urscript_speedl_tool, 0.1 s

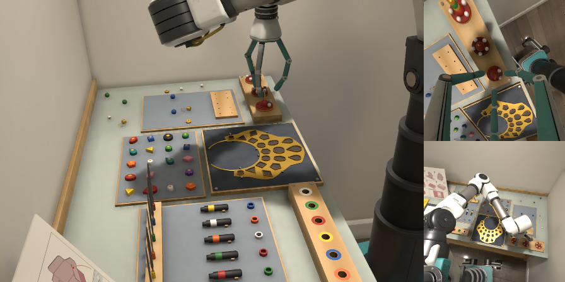R 125 576 1205, 0 100 -1, 62 -1 -78, 54, tips 0 -33 199, 29 17 200, -29 17 200. Base. Camera 658, -2 53 85, 100 4 0

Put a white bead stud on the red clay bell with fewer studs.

speedl(in_tool([-0.080, -0.051, -0.080, 0.00, 0.00, 0.26]), a=5)
rq_move(177)
set_thumb([0.000, 0.000, 0.000])
set_index([0.000, 0.000, 0.000])
set_middle([0.000, 0.000, 0.000])
set_base([0.000, 0.000, 0.00])
